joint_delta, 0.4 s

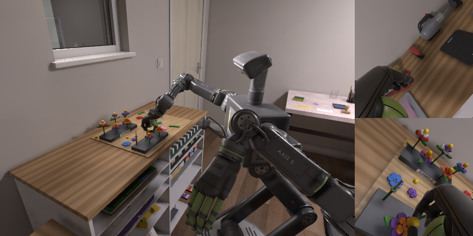R joints 111 44 -109 114 66 -90 107, 496 -219 100, 0 1 -100, 79 -61 -1, 4, tips 18 34 106, 19 59 107, 6 45 63, -10 42 56, -22 42 51. L joints 83 93 -45 124 76 -107 62, 336 456 235, 0 0 -100, -77 -64 0, 96, tips 15 12 123, 21 -106 124, 4 -106 125, -13 -107 122, -28 -104 102. Torso joints 363. Base. Camera 449 826 637, -10 -91 -40, -99 10 1

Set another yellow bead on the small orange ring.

R492499497501492503505496t501504498i501494497m500500500r500500500l500500500 L500500500500500501500500 B500500500
